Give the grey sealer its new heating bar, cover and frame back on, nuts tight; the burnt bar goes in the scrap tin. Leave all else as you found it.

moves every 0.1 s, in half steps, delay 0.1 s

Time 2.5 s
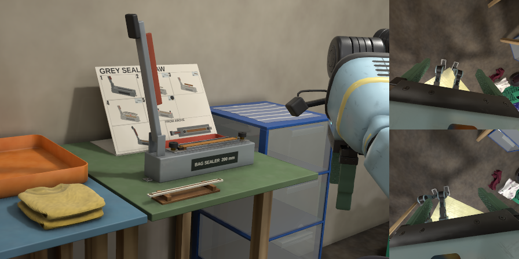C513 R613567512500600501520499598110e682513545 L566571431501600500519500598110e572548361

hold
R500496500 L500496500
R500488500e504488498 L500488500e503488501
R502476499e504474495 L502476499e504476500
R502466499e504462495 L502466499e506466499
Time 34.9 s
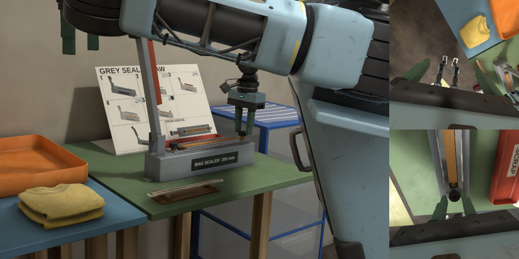C513 R548589610500600500446500584033e600479592 L454521468501600500514500599110e476494400

R500500500497616499500e494496501
R500498500497616499500
R500500500497616499500
R500502500497616499500
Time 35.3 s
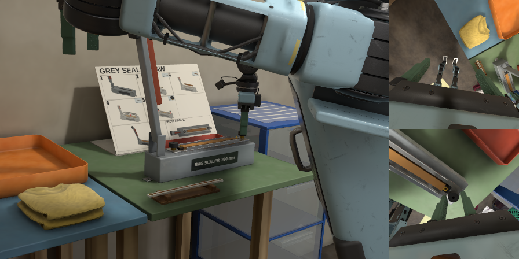C513 R548589610500600500530500595033e598478592 L454521468501600500514500599110e476494400

R498500501500616500500
R500500500500616500500
R500500500498616501500
R500500500497614499500
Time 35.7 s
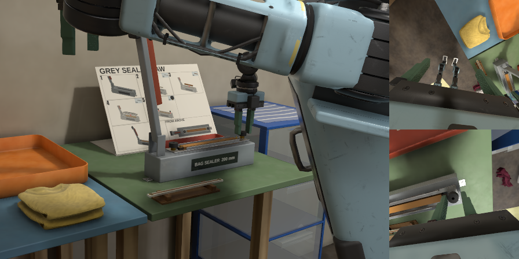C513 R548589610500600500592500538033e595475592 L454521468501600500514500599110e476494400

R500500500497616499500
R500500500498616501500
R500500500498614501500
R500500500498616501500e481490498
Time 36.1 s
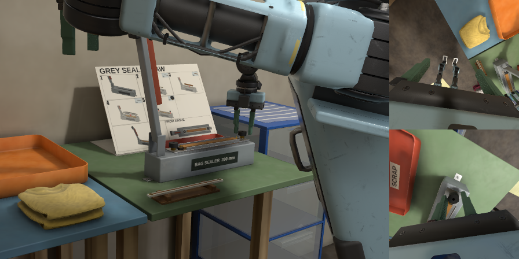C513 R548589610500600500588500453033e590472591 L454521468501600500514500599110e476494400

R500502500498616501500
R500502500498614501500
R500500500497614499500
R500500500497592499485
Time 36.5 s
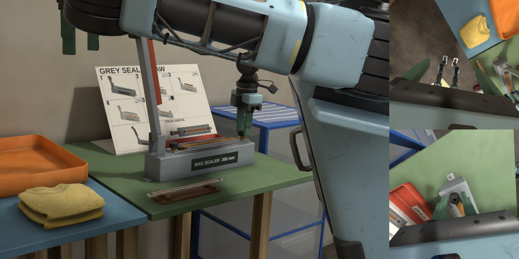C513 R548589610500600500521500402033e584469591 L454521468501600500514500599110e476494400

R498500501500548500500
R500500500500490500500
R499498503503430501500
R499498503503394501500
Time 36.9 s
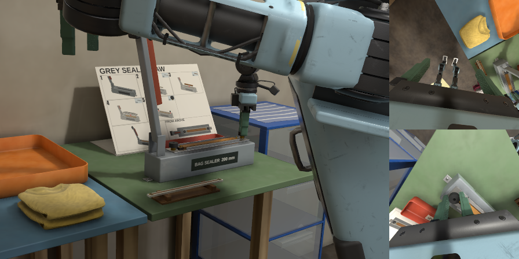C513 R548590610500600500523500403025e585469591 L454521468501600500514500599110e476494400

R501498502503384501500
R500498500503384501504
R500498500503384501500
R502498499503384501500
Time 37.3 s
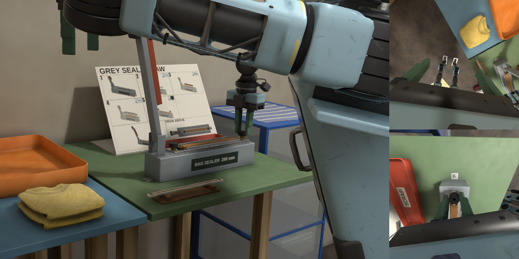C513 R548590610500600500590500456025e592473592 L454521468501600500514500599110e476494400

R502498499503384501500
R502498499503384501500
R504498498503384501500
R504498498501384502500
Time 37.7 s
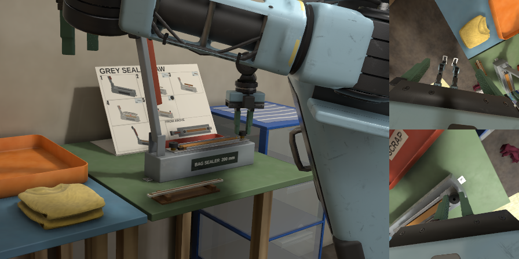C513 R547589610500600500591500541025e596476592 L454521468501600500514500599110e476494400

R504496500502382499500
R506496499502384499500
R506496499502386499500
R507496501502384499500
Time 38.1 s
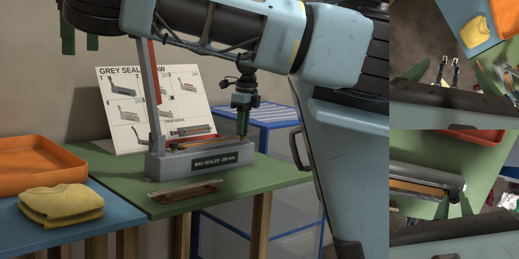C513 R547589610499600500526501596025e599479593 L454521468501600500514500599110e476494400

R507496501504384498500
R508496503504384500500
R508496503504384500500
R506496504504384498500
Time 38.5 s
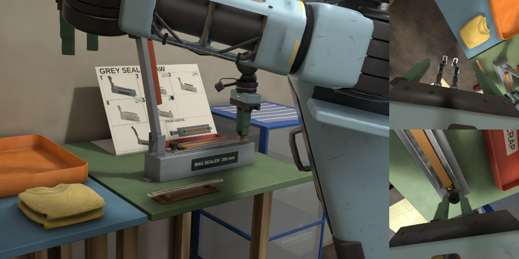C513 R547589609499600499442500582025e601481593 L454521468501600500514500599110e476494400

R507496505505384497500
R506496504504384500500
R506498504504384500500
R505500504504384500500
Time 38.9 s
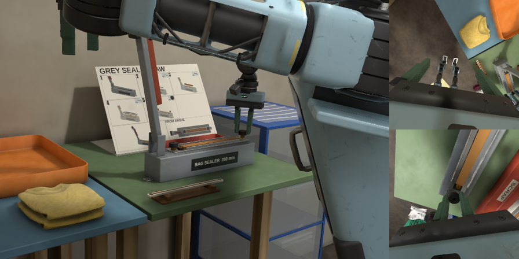C513 R547589609499600500400499507025e603482593 L454521468501600500514500599110e476494400

R505498504504384500500
R505498504504384498500
R503500505504384498500
R502500504503410501500
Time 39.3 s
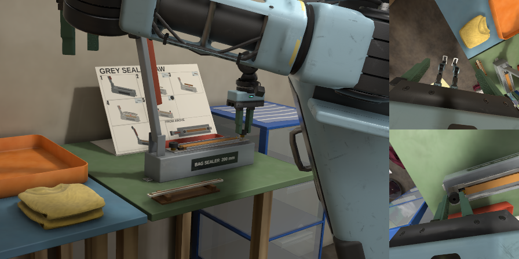C513 R548589609500600500431500427025e604483593 L454521468501600500514500599110e476494400

R502500504501458502500
hold
R502500504502500499500
hold
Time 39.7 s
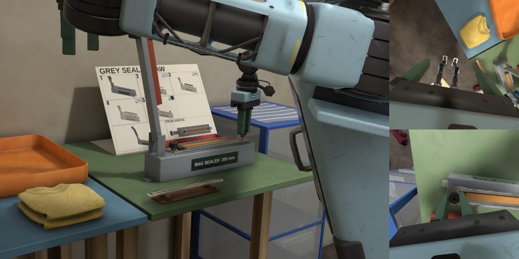C513 R548589609499600500446499416025e604483592 L454521468501600500514500599110e476494400

hold
R502498504
R502496504
hold
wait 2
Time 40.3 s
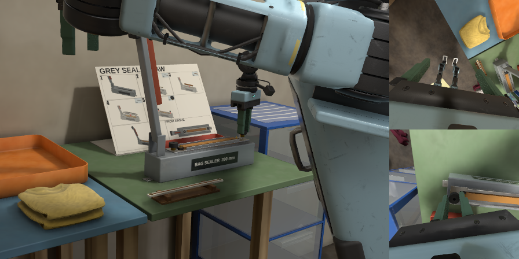C513 R548588609500600500446499416025e604483592 L454521468501600500514500599110e476494400

R502484504500510500500
R504472503500522500500
R513472504500546500500
R527478504500570500500
R541486506498584501500
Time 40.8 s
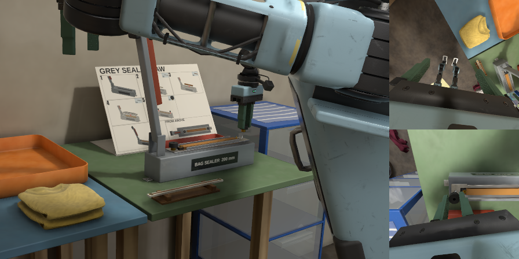C513 R550583610499600500427500432025e607478589 L454521468501600500514500599110e476494400

R555494510497590499500e522478477
R562500511497592499500e520478477
R564510512498590501500
R555536510500576500500
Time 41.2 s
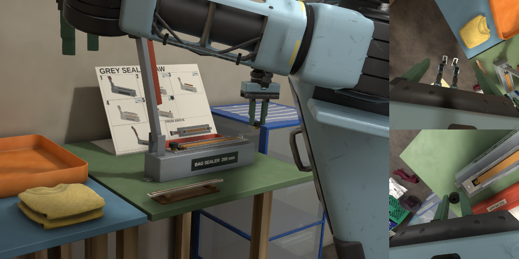C513 R562582612499600500400499493025e611473584 L454521468501600500514500599110e476494400

R542562508499560498500
R523580506499534498500
R508584503
R500576500
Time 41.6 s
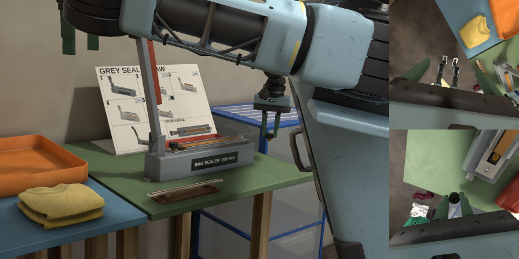C513 R570597614500600500404500529025e605479590 L454521468501600500514500599110e476494400

R500560500
R500538500
R500522500501502502515
R500510500
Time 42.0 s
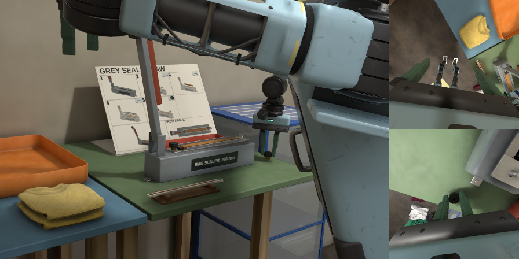C513 R570608614500600500404500529025e602486594 L454521468501600500514500599110e476494400

hold
hold
hold
hold
R500484500
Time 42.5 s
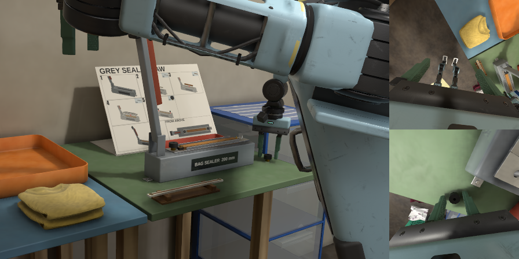C513 R570609614499600500405499530040e601486594 L454521468501600500514500599110e476494400

R500464500
R500440500
R499422498
R496410497500502500500
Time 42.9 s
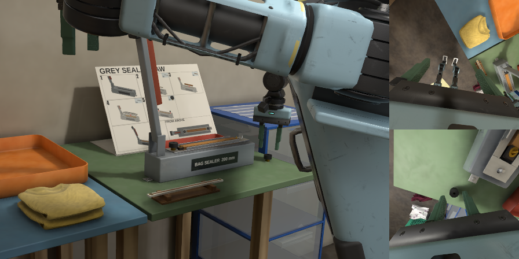C513 R570597614499600501405499530040e606478589 L454521468501600500514500599110e476494400

R488408490497508499500
R460430475494528501500
R432458458493548504500
R416484449491560505500
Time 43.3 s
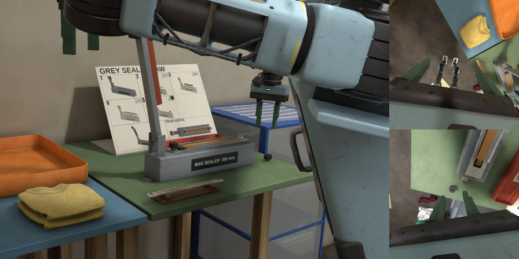C513 R561581609498600498413499549040e608469584 L454521468501600500514500599110e476494400

R409496445489564505500
R409500445490566507500
R410500447493566508500
R413500448493562508500
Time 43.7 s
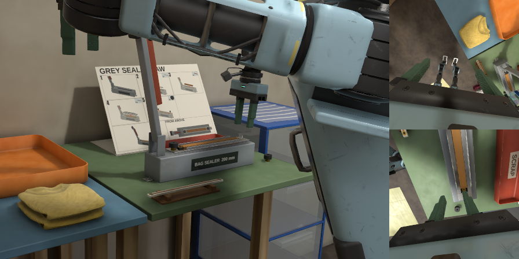C513 R542581597491600496446499584040e597469588 L454521468501600500514500599110e476494400

R416500451493560508500e443498516
R420500453496558509500e442498514
R426500457497554508500
R426500457496552506500
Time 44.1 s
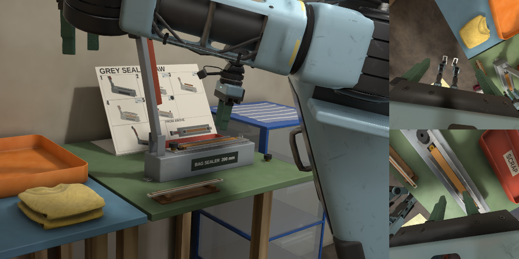C513 R524581587484599499486499599040e585469591 L454521468501600500514500599110e476494400

R421502455496550506500
R418504454499544507500e448544526
R423506459500528504500e450552525
R430506464499514503500
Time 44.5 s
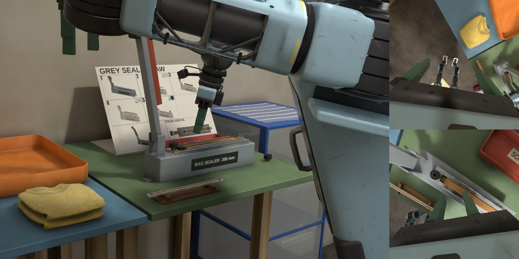C513 R507582577480598504517499599040e574479596 L454521468501600500514500599110e476494400

R444506470e468560521
R459502481e475540513
R478502489
hold
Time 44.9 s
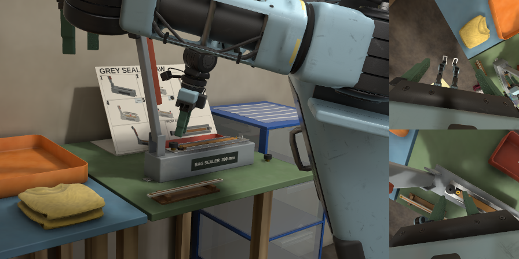C513 R498583572480598504519500598040e568487599 L454521468501600500514500599110e476494400

hold
hold
R496504500500508500500
R490510498500518500500
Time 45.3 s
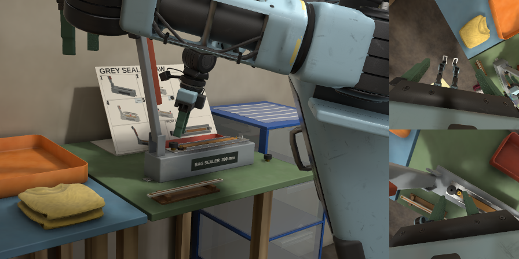C513 R498583572479598505522500598040e567487599 L454521468501600500514500599110e476494400

R487512497500524500500
R487514497498528501500
R487518497498526501500
R490522498500520500500
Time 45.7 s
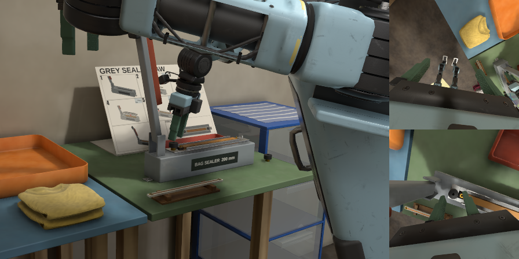C513 R495586572480598508540500592040e560488598 L454521468501600500514500599110e476494400

R495522498
R497520499500504500500
R500512500
hold
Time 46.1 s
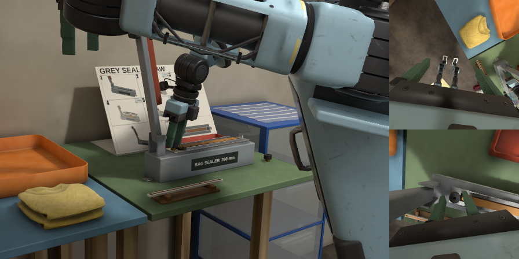C513 R494590571481598509545500589040e556488597 L454521468501600500514500599110e476494400

hold
R500500500500500500476
hold
hold
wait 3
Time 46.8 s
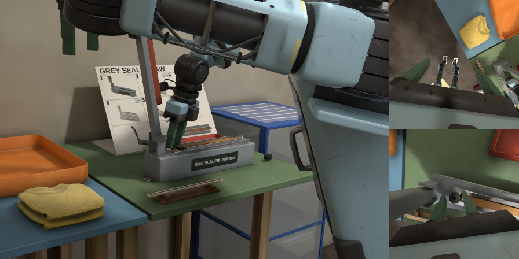C513 R494590572481598510545500589025e557488597 L454521468501600500514500599110e476494400

hold
hold
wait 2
R499500498500464500500e500488496
R499500498500430500500
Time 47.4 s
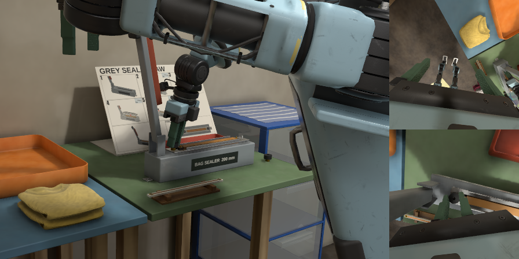C513 R494590572480598507535500594024e557487597 L454521468501600500514500599110e476494400

R500500500501418502500
R498500501501420502500
R498498501501422502500
R498498501501422502500
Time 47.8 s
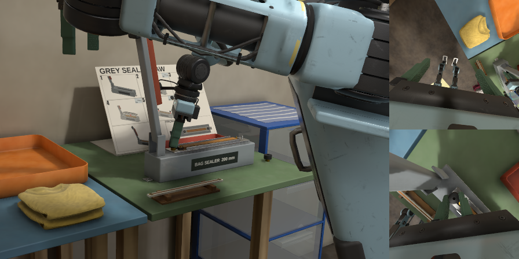C513 R494590571480598494476501597024e559487597 L454521468501600500514500599110e476494400

R496498502502422504500
R496498502502422504500e523542515
R496498502502420504500e524554517
R495498503502416504500e511546512
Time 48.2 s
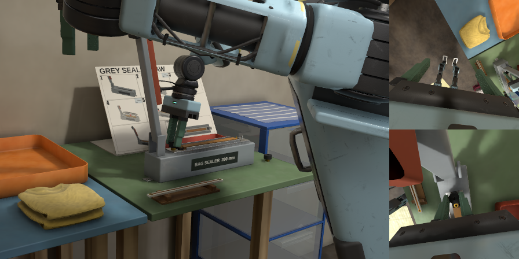C513 R495590571487598483425502567024e563494600 L454521468501600500514500599110e476494400

R496498505503410505500e496532506
R496498505503404505500e486522503
R496498505503402505500
R495500503503430505500
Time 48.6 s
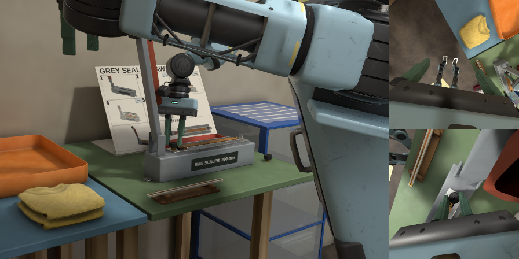C513 R495590571501598478400501502023e559499600 L454521468501600500514500599110e476495400

R493500504503470505510
R493500504502524504500
R499500503500572500500e534514510
R501500502500594500500
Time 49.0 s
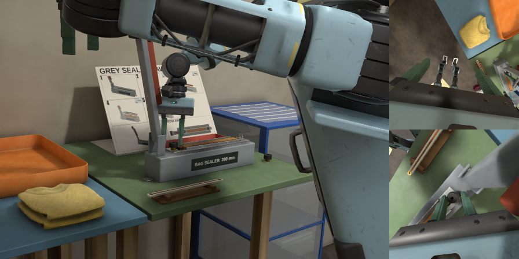C513 R494590572497598479401500514033e561499600 L454521468501600500514500599110e476495400

R501498502500596500500
R502500499499594498500
R499500498497590499500e527516504
R500500500497588499500
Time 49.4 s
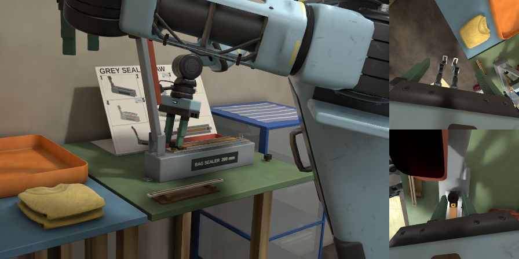C513 R494590571484598486434500575033e568502602 L454521468501600500514500599110e476494400

R500500500499588498500
R500500500499586498500e496500502
R502502499499586498500
R502502499499588498500e486500498 Le500502500
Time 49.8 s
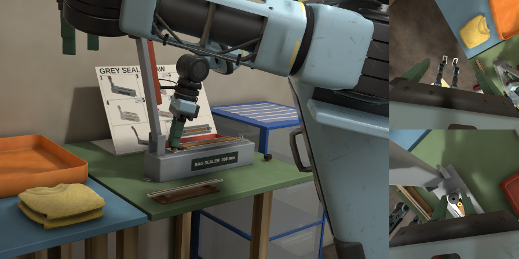C513 R494590572479598499494500600033e568503602 L454521468501600500514500599110e476495400

R500500500499590498500
R500500500497572499485
R500500500500540500500
R500500500500496500500
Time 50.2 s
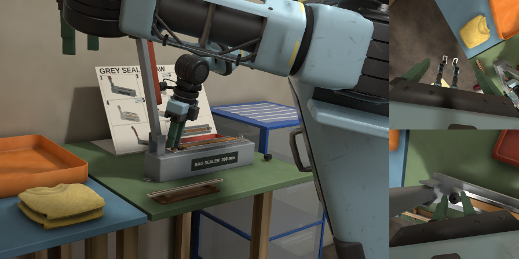C513 R494590572481598509543500590025e564501601 L454521468501600500514500599110e476495400

R499500498500450500500
R500500500501422502500
R500500500501414502500
R500498500501414502500
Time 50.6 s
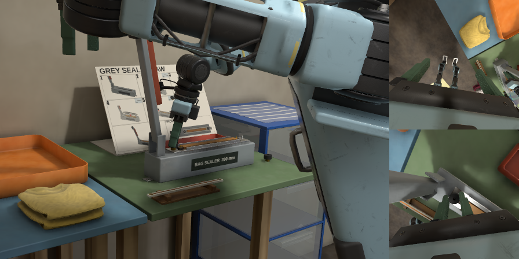C513 R494590571479598499495500600025e568503602 L454521468501600500514500599110e476495400

R501498502501414502500
R499498503503414501500
R499498503503414501500
R497498504504412503500
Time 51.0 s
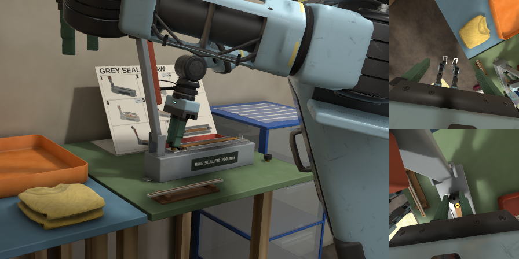C513 R494590571485598485435501576025e568502602 L454521468501600500514500599110e476495400

R498498505504410503500
R498500505505410504500
R496500506505404504500e469496496 Le500502500
R496500506504406503500
